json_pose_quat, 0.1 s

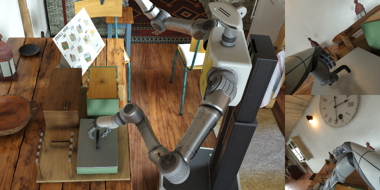R 605 -222 571, -15 92 -37, 96 23 18, 104, tips 9 -10 133, 25 112 135, 7 113 135, -11 113 131. L 617 264 113, 29 4 -96, -95 -13 -29, 29, tips 15 -28 134, 25 -73 135, 6 -73 135, -11 -74 131. Base. Camera 381 1365 1379, 2 -75 -67, -99 -9 6
{"right": {"position": [0.605, -0.222, 0.571], "rotation": [0.392, -0.472, -0.680, -0.401], "gripper": 0.104, "thumb": [0.009, -0.010, 0.133], "index": [0.025, 0.112, 0.135], "middle": [0.007, 0.113, 0.135], "ring": [-0.011, 0.113, 0.131]}, "left": {"position": [0.617, 0.264, 0.113], "rotation": [0.111, -0.745, 0.650, -0.096], "gripper": 0.029, "thumb": [0.015, -0.028, 0.134], "index": [0.025, -0.073, 0.135], "middle": [0.006, -0.073, 0.135], "ring": [-0.011, -0.074, 0.131]}, "base": [0.000, 0.000, 0.000]}

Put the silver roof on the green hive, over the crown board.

{"right": {"position": [0.604, -0.222, 0.571]}, "left": {"position": [0.621, 0.264, 0.097], "rotation": [0.111, -0.745, 0.650, -0.097]}}
